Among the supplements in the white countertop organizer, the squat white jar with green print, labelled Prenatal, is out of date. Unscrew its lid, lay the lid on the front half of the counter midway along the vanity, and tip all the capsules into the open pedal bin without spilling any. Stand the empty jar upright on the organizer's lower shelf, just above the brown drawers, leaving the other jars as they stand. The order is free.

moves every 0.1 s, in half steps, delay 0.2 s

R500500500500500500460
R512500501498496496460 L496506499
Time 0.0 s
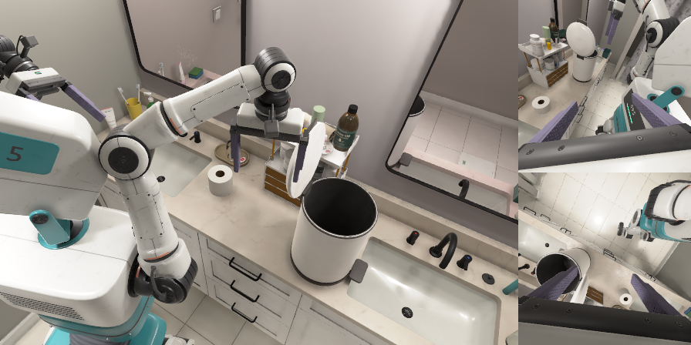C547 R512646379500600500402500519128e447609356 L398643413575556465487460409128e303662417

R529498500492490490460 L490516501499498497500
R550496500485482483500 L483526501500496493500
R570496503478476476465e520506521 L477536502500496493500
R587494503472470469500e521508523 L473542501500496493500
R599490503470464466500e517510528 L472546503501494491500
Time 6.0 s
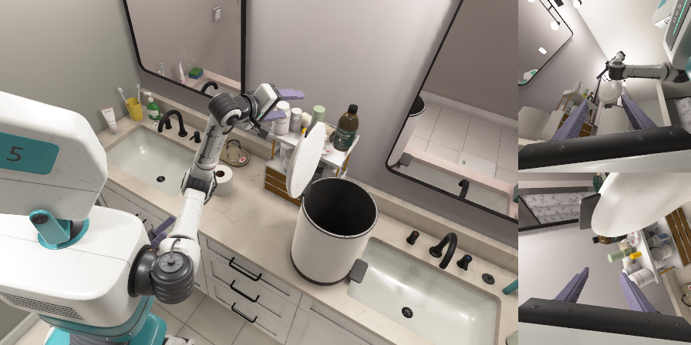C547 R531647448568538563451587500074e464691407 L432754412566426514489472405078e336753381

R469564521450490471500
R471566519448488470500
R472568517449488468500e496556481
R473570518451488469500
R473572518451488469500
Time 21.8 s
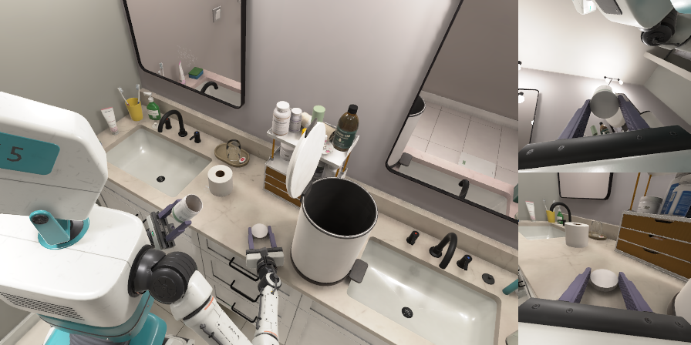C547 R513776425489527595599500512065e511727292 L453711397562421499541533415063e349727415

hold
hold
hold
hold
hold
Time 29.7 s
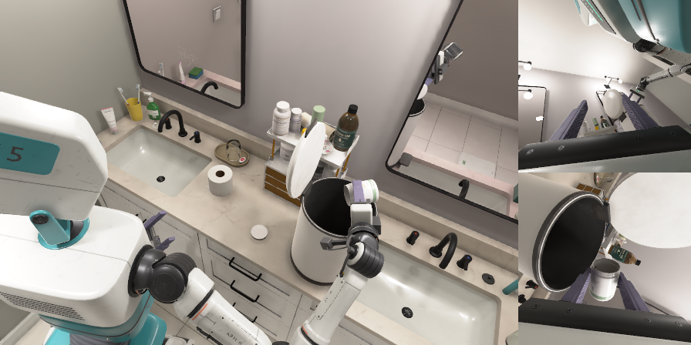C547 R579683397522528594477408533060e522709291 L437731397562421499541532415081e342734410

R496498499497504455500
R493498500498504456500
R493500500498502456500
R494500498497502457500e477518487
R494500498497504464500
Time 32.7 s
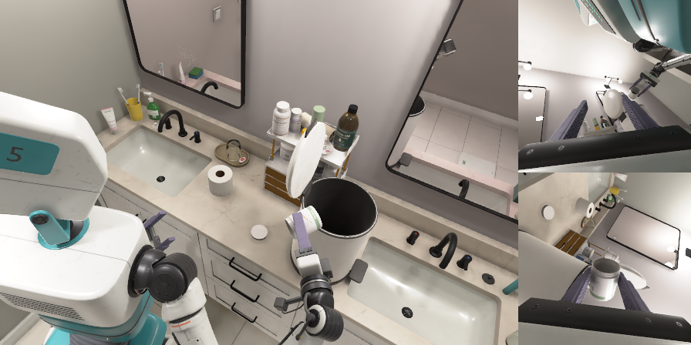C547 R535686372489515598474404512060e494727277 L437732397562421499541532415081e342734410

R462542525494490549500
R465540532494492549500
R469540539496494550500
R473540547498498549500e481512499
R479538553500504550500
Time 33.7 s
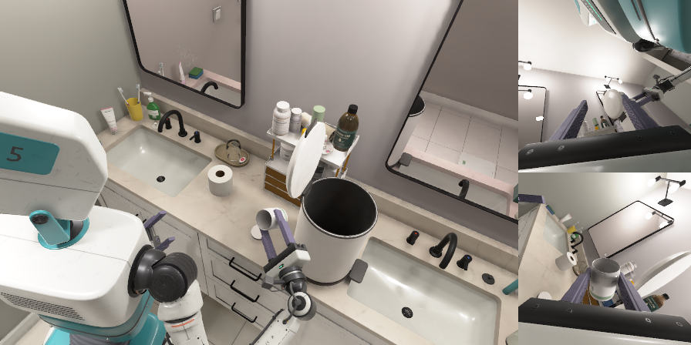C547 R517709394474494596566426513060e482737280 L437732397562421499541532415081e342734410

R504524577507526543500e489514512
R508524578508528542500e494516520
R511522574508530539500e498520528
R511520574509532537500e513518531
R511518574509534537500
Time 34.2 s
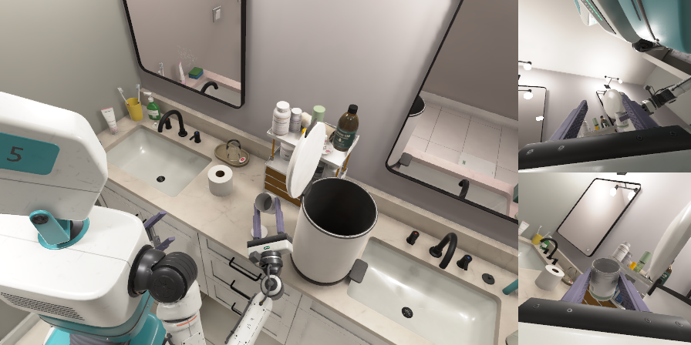C547 R517715413498482598590457494060e479741285 L437732398562421499541532415081e342734410

R513520574507538536500
R514522569503540531500e578508574
R515524568497542529500e541530604
R511520570491542528500e504544630
R508514570485540526500e476544648
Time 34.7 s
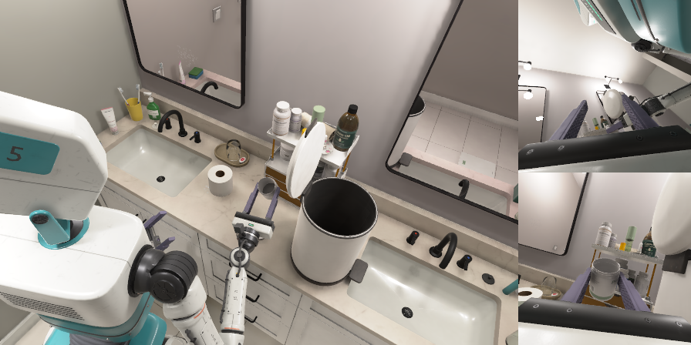C547 R519720434537481591591491461060e491745298 L437732397562421499541532415081e342734410

R508508568481538526500
R504504565478536526500
R503498560475534527500
R502494552476530525500
R501494539481522518500
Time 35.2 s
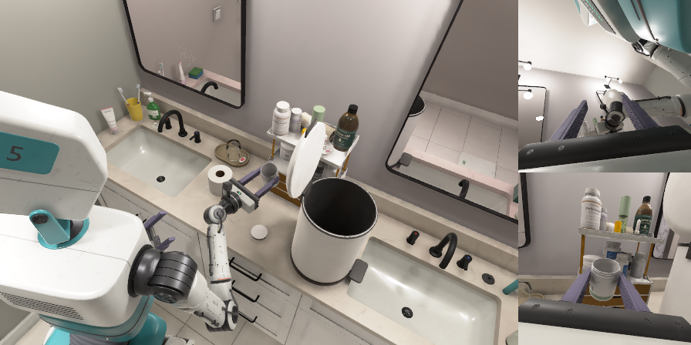C547 R522724453571506570570503429060e482755340 L437732397562421499541532415081e342733410

R502494526487514513500
R501496513494506506500
hold
hold
hold
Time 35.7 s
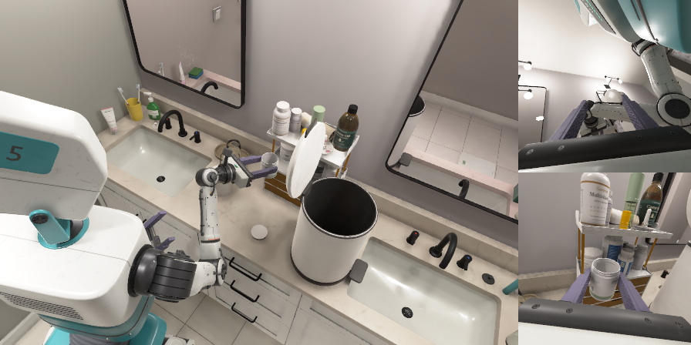C547 R522723463580528553556500417060e473749366 L437732398562421499541532415081e342733410

hold
R524502514
R548502529
R558504539
R558502539
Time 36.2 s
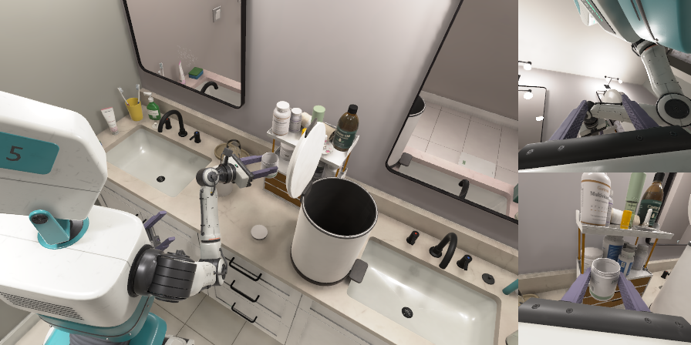C547 R525723465580527553556500417060e476747368 L437732397562421499541532415081e342733410

R556500535
R548502529
R530506520
R512510511
R503514502500500500500
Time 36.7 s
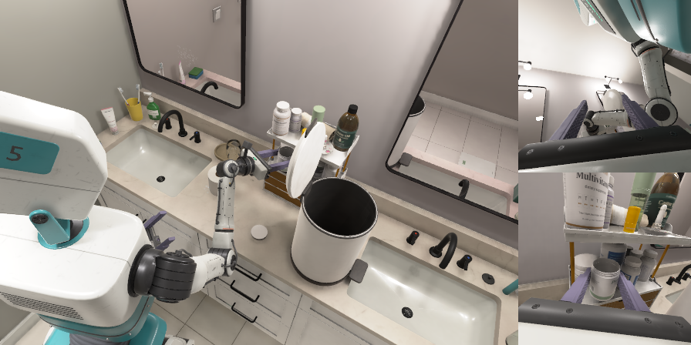C547 R539724474580527553556500417060e482743373 L437732397562421499541532415081e342733410

R500516500
R500516500
R498514499
hold
R500502500500500500511
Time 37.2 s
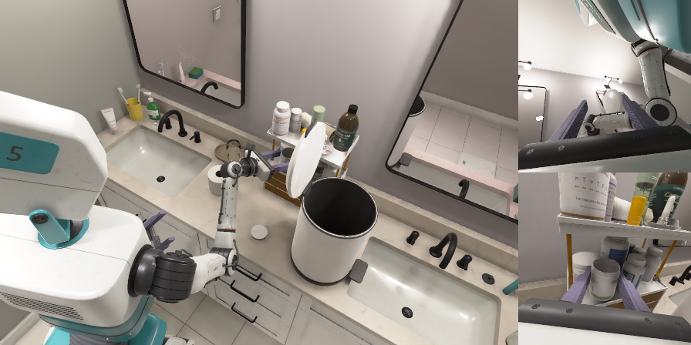C547 R540728475580527554556500417060e482743372 L437732397562421499541532415081e342733410

hold
hold
hold
hold
hold
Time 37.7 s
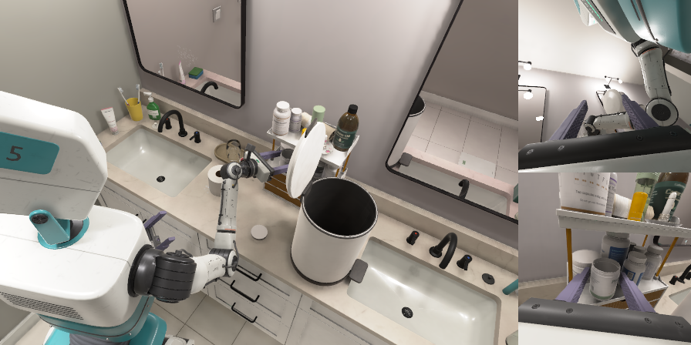C547 R540729475580527554556500417071e482743372 L437732397562421499541532415081e342733410

R483498489
R465496477
R447492467
R437488461e464522481
R432486455
R430484453500500500516 L500500500
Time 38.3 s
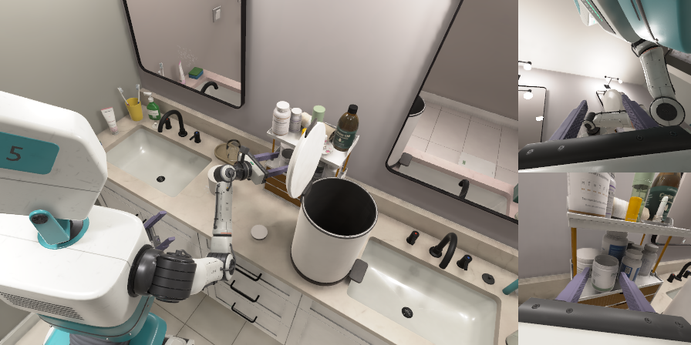C547 R534728471580527554556500417071e479746369 L437732397562421499541532415081e342733410

R438484459
R452488468
R473496482
R492498494
hold
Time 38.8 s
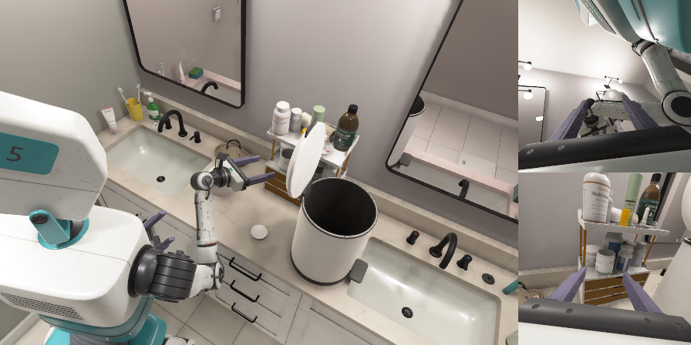C547 R517724459579527554556500417087e471751363 L437732397562421499541532415081e342734410

hold
hold
hold
hold
hold
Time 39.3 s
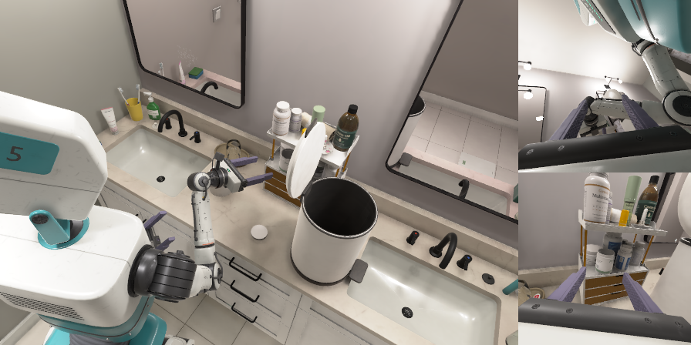C547 R515723458580527554556500417087e470751363 L437732397562421499541532415081e342734410

hold
hold
hold
hold
hold
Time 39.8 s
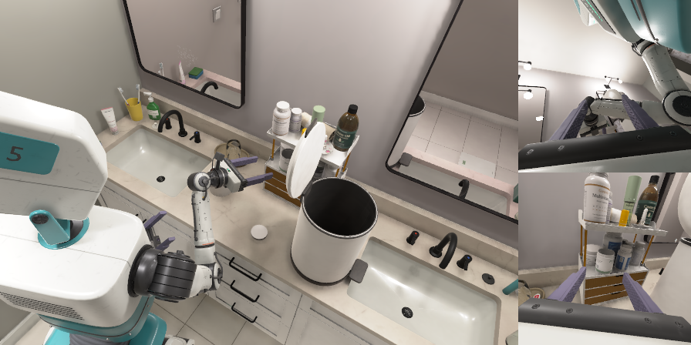C547 R515723458580527554556500417087e470751363 L437732397562421499541532415081e342734410

done
